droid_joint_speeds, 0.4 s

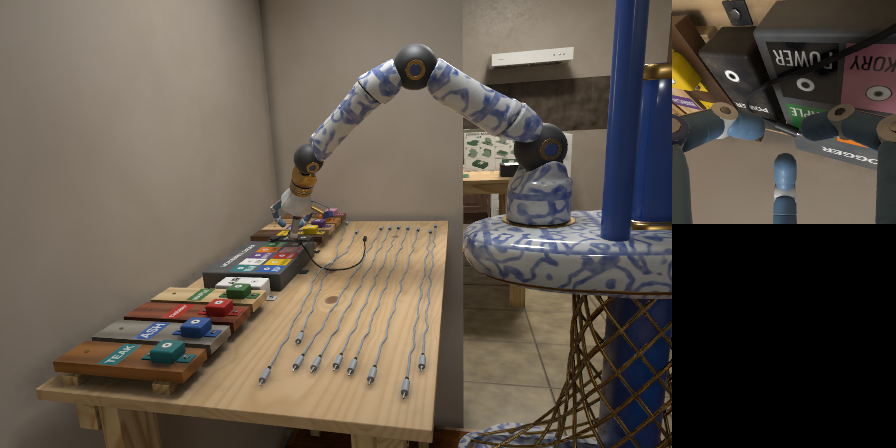R joints -16 49 -15 85 -34 29 -17, 697 -49 85, 41 -40 -82, 63 78 -7, 30, tips 0 -24 133, 19 11 132, -20 13 132. Torso joints 580. Base. Camera 244 1155 395, 25 -94 -23, -97 -24 -6

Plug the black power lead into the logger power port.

[0.59, 0.01, 0.54, -0.41, 0.65, 0.36, -0.24, 0.79, 0.000, 0.000, 0.000, 0.000, 0.000, 0.000, 0.001, -0.003, 0.000, 0.000, 0.000, 0.000, 0.000]
